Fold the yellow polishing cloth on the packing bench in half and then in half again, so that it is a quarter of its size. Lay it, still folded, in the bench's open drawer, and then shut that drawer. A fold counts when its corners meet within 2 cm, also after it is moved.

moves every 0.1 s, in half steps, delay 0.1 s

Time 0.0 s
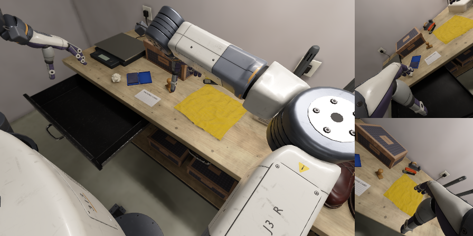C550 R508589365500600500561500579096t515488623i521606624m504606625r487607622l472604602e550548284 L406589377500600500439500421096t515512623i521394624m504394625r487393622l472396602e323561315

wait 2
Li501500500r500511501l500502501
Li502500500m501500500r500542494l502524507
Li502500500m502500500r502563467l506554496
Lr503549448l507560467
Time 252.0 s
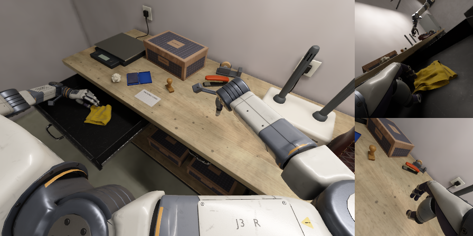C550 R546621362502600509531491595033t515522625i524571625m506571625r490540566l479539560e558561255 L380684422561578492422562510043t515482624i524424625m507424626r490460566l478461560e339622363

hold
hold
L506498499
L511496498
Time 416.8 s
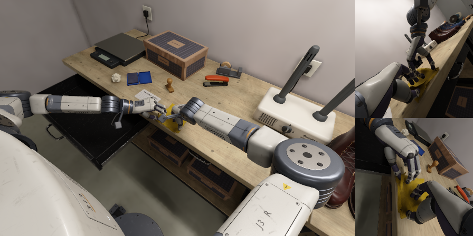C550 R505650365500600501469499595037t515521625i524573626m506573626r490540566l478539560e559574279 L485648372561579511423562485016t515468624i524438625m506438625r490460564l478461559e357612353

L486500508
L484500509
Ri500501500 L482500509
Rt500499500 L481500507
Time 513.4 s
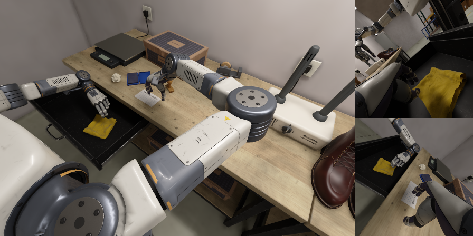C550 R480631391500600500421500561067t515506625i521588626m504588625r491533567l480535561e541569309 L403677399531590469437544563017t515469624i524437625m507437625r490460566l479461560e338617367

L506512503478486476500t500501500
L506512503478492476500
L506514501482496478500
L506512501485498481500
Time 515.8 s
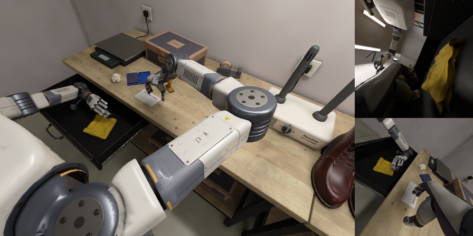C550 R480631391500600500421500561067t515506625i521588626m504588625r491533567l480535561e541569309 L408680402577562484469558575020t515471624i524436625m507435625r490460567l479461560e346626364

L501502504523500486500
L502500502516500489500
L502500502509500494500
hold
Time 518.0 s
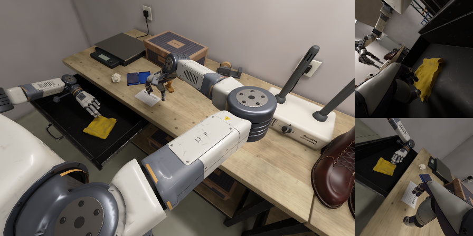C550 R480631391500600500421500561067t515506625i521588626m504588625r491533567l480535561e541569309 L390682403545589489439540569020t515471624i524436625m507435625r490460567l479461560e328617361

hold
L500502502
L499508504500500502500
L499510504
L500510502
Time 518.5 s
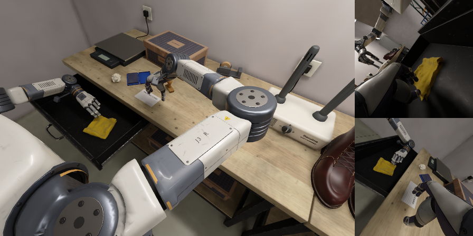C550 R480631391500600500421500561067t515506625i521588626m504588625r491533567l480535561e541569309 L390683404544589489439539569020t515471624i524436625m507435625r490460567l479461560e328618361

L500508502
L499508504
L499508504
L500508502
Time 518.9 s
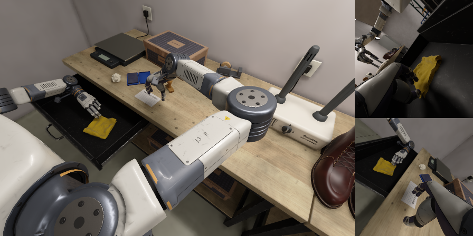C550 R480631391500600500421500561067t515506625i521588626m504588625r491533567l480535561e541569309 L390685405544589489439539569020t515471624i524436625m507435625r490460567l479461560e330618362

L500508500
L500506500
L498506500
L498506500
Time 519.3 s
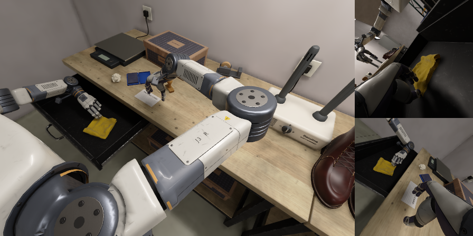C550 R480631391500600500421500561067t515506625i521588626m504588625r491533567l480535561e541569309 L390686405544589489439539569020t515471624i524436625m507435625r490460567l479461560e331619362

L500506500
L500506500t500501500
L500508500
L500508500t500503500
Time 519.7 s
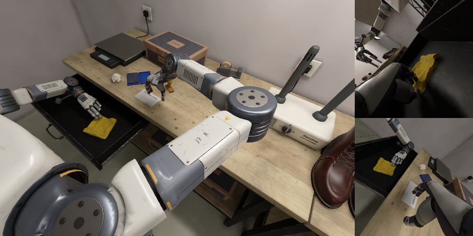C550 R480631391500600500421500561067t515506625i521588626m504588625r491533567l480535561e541569309 L390687405544589489439539569018t515469624i524436625m507435625r490460567l479461560e332619362

L500500500t501504501
hold
Lt501505501
Lt501505501
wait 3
L498500502t501505501
L497494506500500498500t501505502
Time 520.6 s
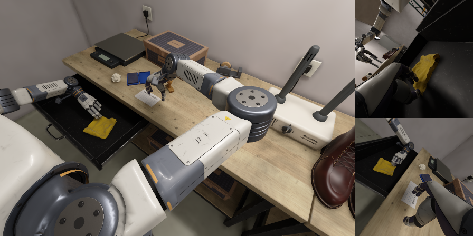C550 R480631391500600500421500561067t515506625i521588626m504588625r491533567l480535561e541569309 L390687405544589489439539569020t515470624i524436625m507435625r490460567l479461560e332619362

L497486506
L501478504
L508468501t500498499
L516464501t499496499
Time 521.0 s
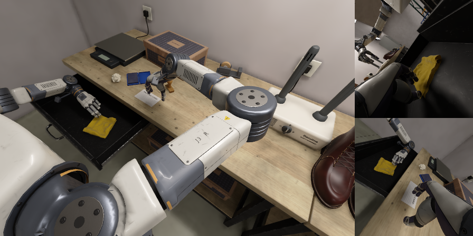C550 R480631391500600500421500561067t515506625i521588626m504588625r491533567l480535561e541569309 L390684406545589489439539569025t516475626i524436625m507435625r490460567l479461560e330619362

L518468499
L514478499
L508490499
hold
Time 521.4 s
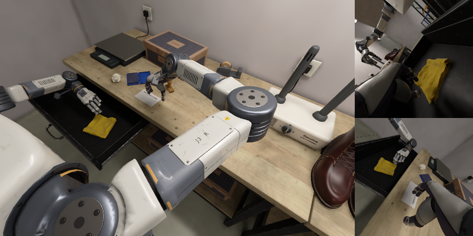C550 R480631391500600500421500561067t515506625i521588626m504588625r491533567l480535561e541569309 L393678406545589489439539569021t515471625i524436625m507435625r490460567l479461560e328617362

hold
hold
L509500494501496508500
L520502489501494516500
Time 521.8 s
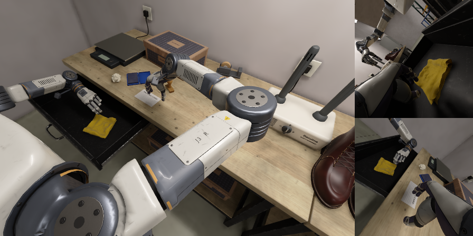C550 R480631391500600500421500561067t515506625i521588626m504588625r491533567l480535561e541569309 L393678406545589489439539569021t515471625i524436625m507435625r490460567l479461560e329617362

L529504485504492525500
L533504484505490529500
L536502482505490531500
L538502482505488531500e500484510
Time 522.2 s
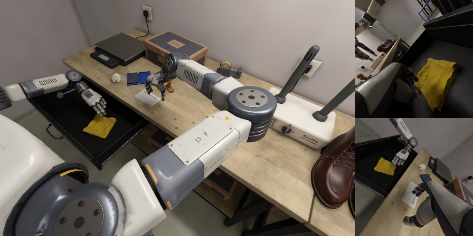C550 R480631391500600500421500561067t515506625i521588626m504588625r491533567l480535561e541569309 L399679403528596494429525565021t515471625i524436625m507435625r490460567l479461560e326615362

L538504482505488529500e506484513
L536504482505490529500
L531504485504492525500
L524502490503492519500
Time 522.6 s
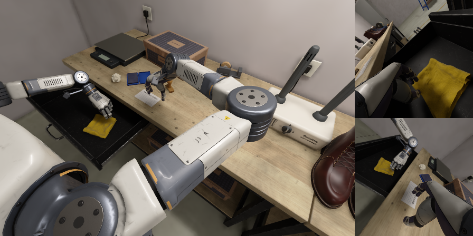C550 R480631391500600500421500561067t515506625i521588626m504588625r491533567l480535561e541568309 L406680399506600498420506560021t515471625i524436625m507435625r490460567l479461560e328612365

L513502494502494511500
hold
hold
hold
